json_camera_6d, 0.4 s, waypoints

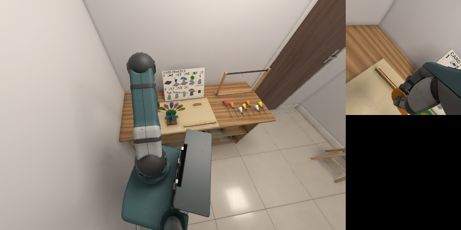R -149 -42 1000, 6 55 83, -19 -81 55, 0, tips 16 40 124, 21 53 125, 4 52 126. Base. Head -78 54. Camera 1718, 0 -58 -81
{"arm": {"position": [-0.149, -0.042, 1.000], "rotation": [-0.979, 0.193, -0.060, -0.194, -0.811, 0.551], "gripper": 0.000, "thumb": [0.016, 0.040, 0.124], "index": [0.021, 0.053, 0.125], "middle": [0.004, 0.052, 0.126]}, "base": [0.000, 0.000, 0.000], "head": [-1.358, 0.950]}

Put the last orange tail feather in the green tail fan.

{"arm": {"position": [-0.142, -0.043, 1.000], "rotation": [-0.972, 0.233, -0.039, -0.222, -0.843, 0.490], "gripper": 0.000, "thumb": [0.017, 0.052, 0.119], "index": [0.020, 0.045, 0.122], "middle": [0.004, 0.047, 0.123]}, "base": [0.000, 0.000, 0.000], "head": [-1.357, 0.950]}
